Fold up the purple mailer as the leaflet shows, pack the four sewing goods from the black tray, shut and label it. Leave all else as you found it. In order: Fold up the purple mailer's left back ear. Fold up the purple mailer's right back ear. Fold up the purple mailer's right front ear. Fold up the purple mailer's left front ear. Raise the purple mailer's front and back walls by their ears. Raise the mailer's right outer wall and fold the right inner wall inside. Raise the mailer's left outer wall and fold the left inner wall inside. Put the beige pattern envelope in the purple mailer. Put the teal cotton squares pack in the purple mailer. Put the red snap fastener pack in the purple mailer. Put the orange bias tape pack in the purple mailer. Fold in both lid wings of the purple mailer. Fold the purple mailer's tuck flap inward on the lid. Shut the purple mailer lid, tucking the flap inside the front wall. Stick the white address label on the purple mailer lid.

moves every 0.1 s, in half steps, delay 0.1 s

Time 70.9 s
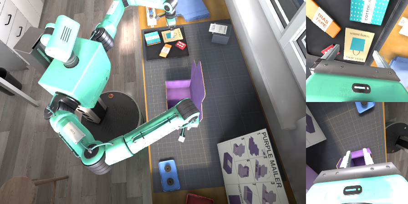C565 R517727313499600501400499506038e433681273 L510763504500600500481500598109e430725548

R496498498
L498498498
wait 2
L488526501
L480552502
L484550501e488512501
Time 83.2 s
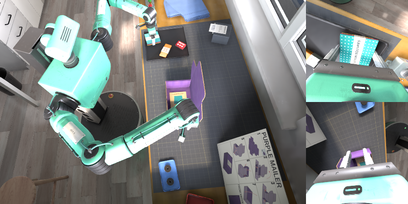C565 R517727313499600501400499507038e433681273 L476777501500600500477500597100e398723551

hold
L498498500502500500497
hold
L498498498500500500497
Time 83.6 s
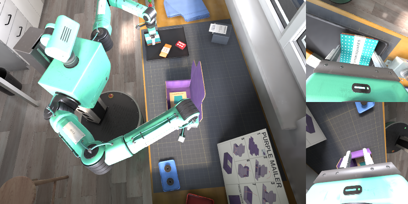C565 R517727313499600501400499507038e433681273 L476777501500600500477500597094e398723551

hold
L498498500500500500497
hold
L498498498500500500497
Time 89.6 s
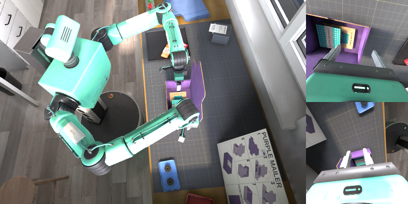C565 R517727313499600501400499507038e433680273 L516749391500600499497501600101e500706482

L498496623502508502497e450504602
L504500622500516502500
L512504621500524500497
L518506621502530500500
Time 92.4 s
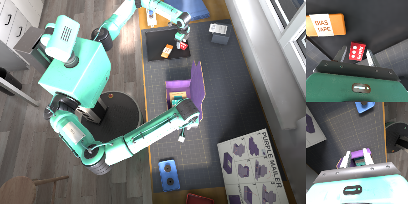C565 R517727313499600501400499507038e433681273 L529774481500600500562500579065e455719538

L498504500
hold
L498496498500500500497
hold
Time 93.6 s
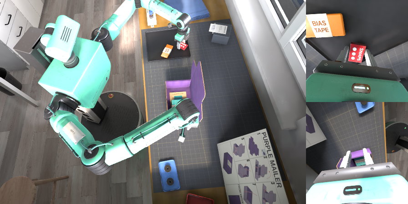C565 R517727313499600501400499507038e433681273 L529776481500600500562500579053e455719538

L498496498500500500497
hold
L498498500500500500497
hold
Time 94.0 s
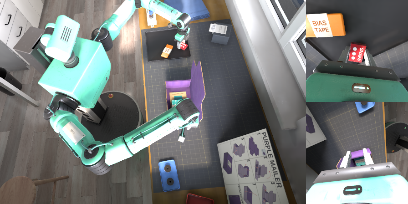C565 R517727313499600501400499507038e433681273 L529775481500600500562500579044e455719538

L498498500500500500497
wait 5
L496498496
hold
hold
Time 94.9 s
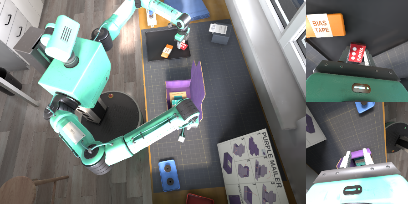C565 R517727313499600501400499507038e433681273 L528775481500600500562501579044e455719538

hold
L498486496
L497470492
L497450484
L494436472500496500500
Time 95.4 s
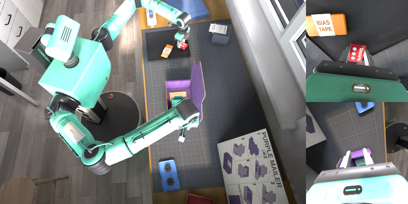C565 R517727313499600501400499507038e433681273 L528772480499600500562501579044e455719538

L488438447502490500500
L484448423502486498500e540486473
L478460402500482500500e549480466
L473466392500478500500e559486457
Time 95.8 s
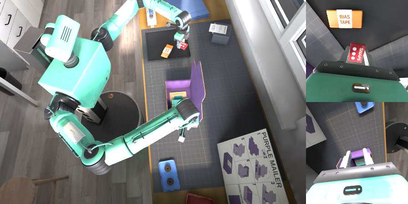C565 R517727313499600501400499507038e433681273 L526760467500600500556500583044e461717534

L473468388500478500500e562488451
L472470386498478500500e564484445
L473468388498478500500
L471468388500478500500
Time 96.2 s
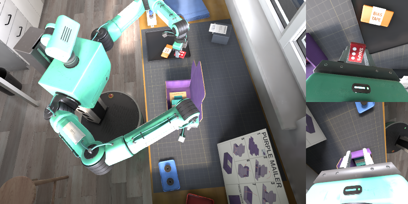C565 R517727313499600501400499507038e433681273 L521754443500600500541500591044e473713524

L472470386500478500500
L474474386500480500500e563476414
L482480385498484500500e559478411
L488486385498488500500e555480407
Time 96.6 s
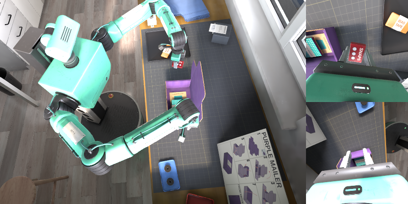C565 R517727313499600501400499507038e433681273 L516748419500600501527499596044e487709508

L494496384
L498502384
L501514392
L502522407
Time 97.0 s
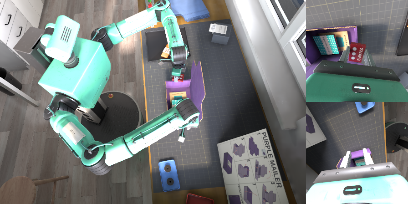C565 R517727313499600501400499507038e433681273 L515748395499600500523500597044e498706487

L503526438
L501524464
L499514486
hold
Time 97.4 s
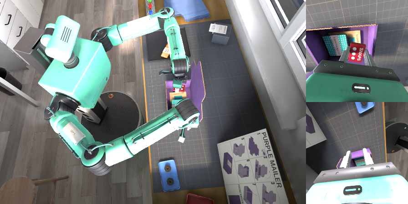C565 R517727313499600501400499507038e433680273 L516754382499600500523500597044e502708474

hold
hold
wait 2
L498498502
hold
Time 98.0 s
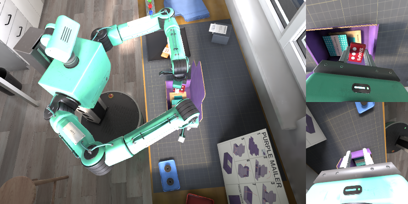C565 R517727313499600501400499507038e433681273 L516754382499600500523500597044e502708473

hold
hold
L498528500e502508496
L498558500e502522500
L500572502
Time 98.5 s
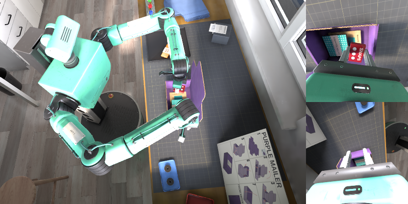C565 R517727313499600501400499507038e433680273 L516756383499600500523500597044e502708474

L500568500
L498554500
L496536500500500498513
L498516500
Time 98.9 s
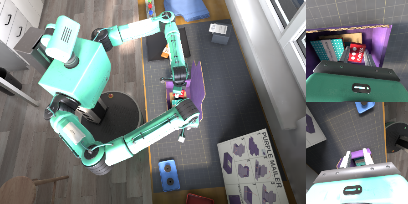C565 R517727313499600501400499507038e433681273 L516770383499600500523500597044e503715474

hold
L498500500
L498496500
L498482500
L498460500
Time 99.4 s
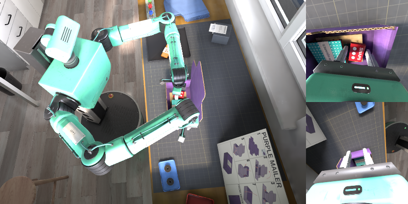C565 R517727313499600501400499507038e433681273 L516773383500600500523500597057e503716474

L496432502e498466500
L497412508500500500503e496454502
L496414528
L494430553500500500504
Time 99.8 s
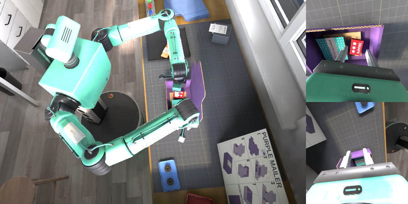C565 R517727313499600501400499507038e433681273 L516760383500600500523500597060e502710475

L495456583
L494474603500498502503
L493486611500494502500
L491490607502486500500
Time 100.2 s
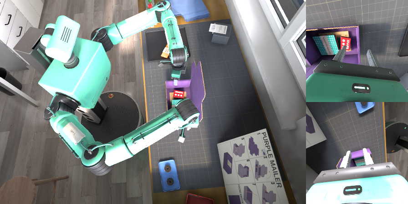C565 R517727313499600501400499507038e433681273 L515750396500600500523500597067e497707490

L488498597502472500500e455506582
L485502590500460500500e452502574
L483504584500452500500
L481504582502448500500
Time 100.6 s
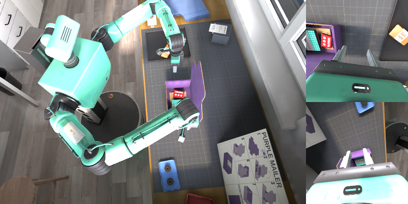C565 R517727313499600501400499507038e433680273 L513749421500600500504500600067e487708509

L481504580502446500500
L483504580500444500500
L483506580500444500500
L481506580500446502500
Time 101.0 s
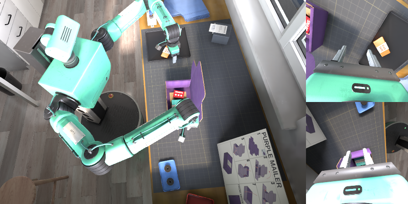C565 R517727313499600501400499507038e433681273 L510750436500600500470500595067e475711523

L480504578500446500500
L482504578502446500500
L482506578502446500500
L482510576500448500500
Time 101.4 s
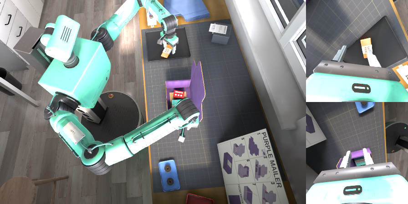C565 R517727313499600501400499507038e433681273 L506752455500600500430500572067e460714534

L483522564500456500500
L488536547502468500500
L492540527502482500500
L497532510500492500500
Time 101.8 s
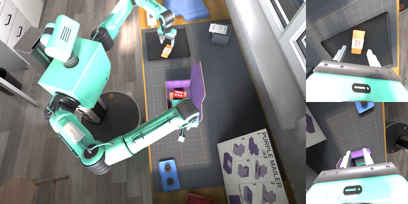C565 R517727313499600501400499507038e433681273 L503757469500600500411500545067e447717542

L496518502
hold
hold
hold
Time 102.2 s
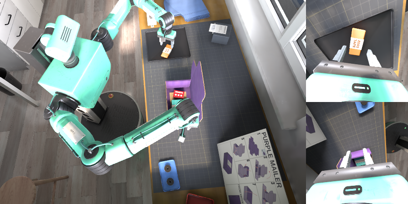C565 R517727313499600501400499507038e433681273 L503762471500600500409500542067e445718543

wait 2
L500498496
hold
L498498498
hold
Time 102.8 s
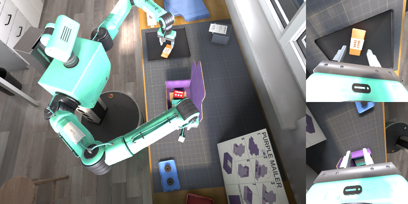C565 R517727313499600501400499507038e433681273 L503762470500600500409500542067e446718543

hold
L498526494500498500500
L497552492500496500500
L497550492
L498534496
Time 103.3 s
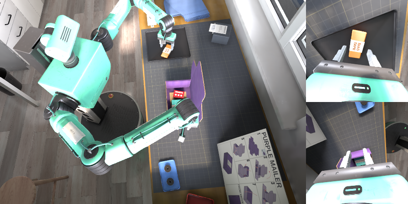C565 R517727313499600501400499507038e433681273 L503768470499600500409500541067e446718542

L498526498
L498522500
L498512498
hold
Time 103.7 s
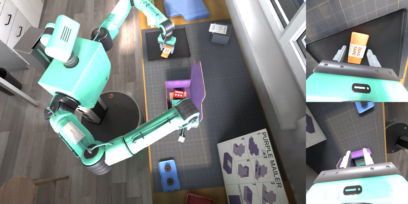C565 R517727313499600501400499507038e433681273 L503775469500600500409500541067e446719542

hold
L498498500500500500497
hold
L498498500500500500497
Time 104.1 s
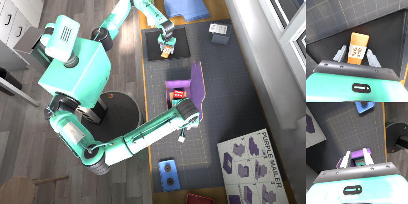C565 R517727313499600501400499507038e433681273 L503775469500600500409500541064e446719542

hold
L498496498500500500497
hold
L498498498502500498497
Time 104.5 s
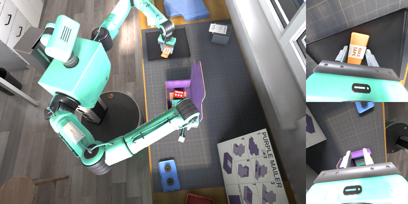C565 R517727313499600501400499507038e433681273 L503775469499600499409500541058e446719542

hold
L498498500500500500497
hold
L498498500500500500497
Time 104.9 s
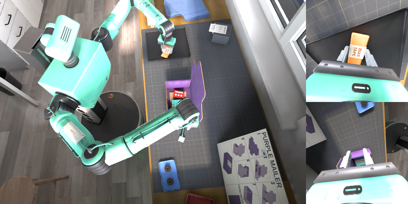C565 R517727313499600501400499507038e433681273 L503775469500600500409500541052e446719542

hold
L496498498500500500497
hold
hold
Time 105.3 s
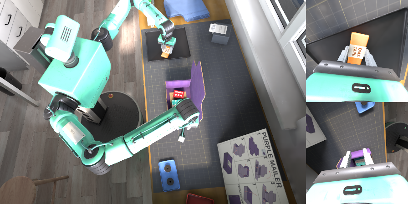C565 R517727313499600501400499507038e433681273 L503775469500600500409500541049e446719543

hold
L500484498
L500470494
L499452484500502500500
